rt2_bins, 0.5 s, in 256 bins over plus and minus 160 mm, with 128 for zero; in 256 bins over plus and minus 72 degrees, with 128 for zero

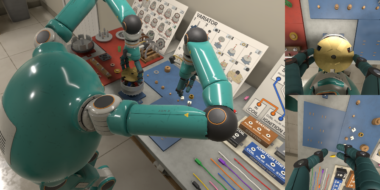R 417 -241 1028, 0 0 -100, 95 30 0, 21, tips 0 -20 145, 12 18 147, -12 18 146. L 337 1 993, 0 0 -100, 0 -100 0, 94, tips 0 59 145, 12 -52 147, -12 -52 147. Base. Camera -118 -645 1644, 44 55 -71, 80 -60 4

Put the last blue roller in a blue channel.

0 128 128 128 128 128 128 213 128 128 128 128 128 128 128 128 128 128 128 123 128 128 128 96 128 128 128 128 128 128 128 128 128 128 128 128
